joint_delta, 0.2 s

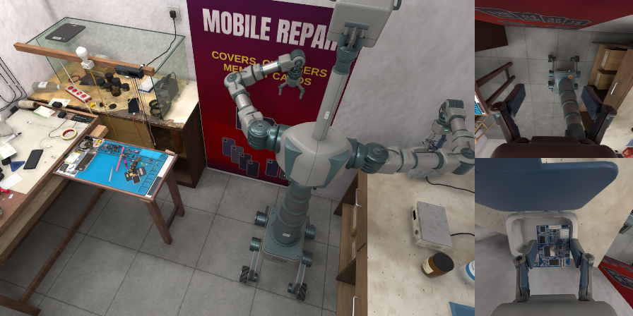R joints 101 82 -95 84 -94 106 -21, 382 -608 996, -22 -9 -97, -39 92 0, 59. L joints 94 38 -67 110 -80 112 -106, 428 147 1108, 0 0 -100, 0 -100 0, 96. Torso joints 356. Base. Camera -787 104 2044, 61 16 -78, 27 -96 1

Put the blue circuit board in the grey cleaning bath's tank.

R479505493496498472494496 B500500500
